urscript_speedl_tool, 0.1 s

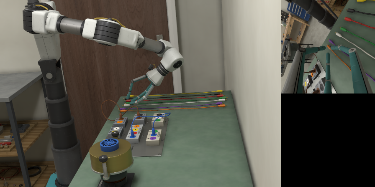R -113 607 1757, -77 64 8, 64 77 -7, 21, tips 0 -17 199, 15 9 200, -15 8 200. Base. Camera 664, -3 31 95, 99 11 0

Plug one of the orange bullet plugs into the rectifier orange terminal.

speedl(in_tool([0.000, 0.000, 0.000, 0.00, 0.00, 0.00]), a=5)
rq_move(224)
set_thumb([0.000, 0.000, 0.000])
set_index([0.000, 0.000, 0.000])
set_middle([0.000, 0.000, 0.000])
set_base([0.000, 0.000, 0.00])
